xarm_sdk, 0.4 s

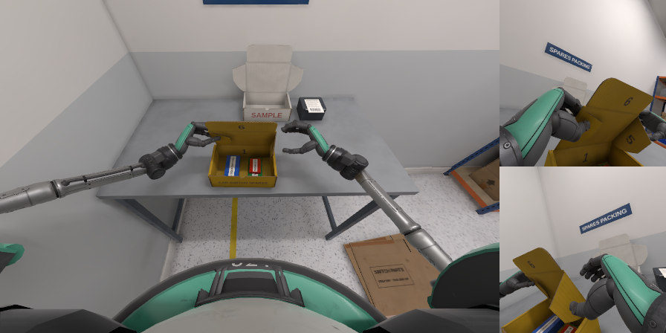R 501 -123 1022, 19 92 -33, 82 3 57, 55, tips 15 10 124, 21 80 125, 4 80 125, -12 80 121, -28 83 109. L 512 111 1029, 23 -93 -29, -82 -3 -57, 0, tips 15 -38 123, 21 -53 125, 5 -52 123, -12 -51 121, -28 -50 109. Base. Head 0 52. Camera 86 0 1417, 60 0 -80, 0 -100 0
right.set_servo_cartesian([501.1, -122.7, 1022.0, 120.1, -49.0, 144.5])
right.set_gripper_position(491)
right.move_thumb(15.2, 9.8, 123.9)
right.move_index(20.7, 80.3, 125.2)
right.move_middle(4.4, 80.3, 125.4)
right.move_ring(-12.3, 80.2, 121.3)
right.move_little(-27.6, 82.8, 109.5)
left.set_servo_cartesian([512.3, 111.2, 1029.4, -116.6, -50.4, -145.2])
left.set_gripper_position(3)
left.move_thumb(15.0, -37.5, 123.4)
left.move_index(20.8, -53.3, 125.2)
left.move_middle(5.3, -52.3, 123.1)
left.move_ring(-11.6, -51.1, 120.5)
left.move_little(-27.6, -50.4, 109.0)
base.move(0.0, 0.0, 0.0)
head.move(0.0, 51.5)

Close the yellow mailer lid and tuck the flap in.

right.set_servo_cartesian([498.8, -137.6, 1028.1, 142.3, -45.3, 129.6])
right.set_gripper_position(732)
right.move_thumb(15.2, -1.9, 124.1)
right.move_index(20.7, 95.5, 125.4)
right.move_middle(4.4, 95.3, 125.5)
right.move_ring(-12.3, 96.1, 121.5)
right.move_little(-27.5, 96.6, 106.4)
left.set_servo_cartesian([512.4, 111.0, 1027.4, -116.8, -50.5, -144.9])
left.set_gripper_position(0)
left.move_thumb(16.8, -73.5, 104.4)
left.move_index(19.0, -28.8, 111.7)
left.move_middle(4.6, -44.3, 119.0)
left.move_ring(-11.7, -45.5, 117.8)
left.move_little(-27.5, -49.8, 109.0)
base.move(-0.1, 0.1, 0.0)
head.move(-0.1, 51.5)
